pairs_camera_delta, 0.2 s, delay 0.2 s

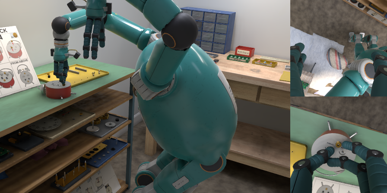R -360 -74 1478, -6 93 36, -18 34 -92, 0, tips 0 -17 146, 12 15 146, -12 -14 125. L -144 -144 1006, -6 93 36, 11 -35 93, 126, tips 0 75 145, 12 -74 147, -12 -74 147. Base. Camera 559, 6 -93 -36

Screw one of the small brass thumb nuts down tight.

R: position x=+2 y=+1 z=-4 rotation rx=+3.2 ry=-48.2 rz=-18.1 grip=-1 thumb thumb_x=+0 thumb_y=+1 thumb_z=-1 index index_x=+0 index_y=+0 index_z=-1 middle middle_x=+0 middle_y=+0 middle_z=+0 | L: position x=+0 y=+0 z=+0 | base forward=+0 left=+0 turn_left=+0.0
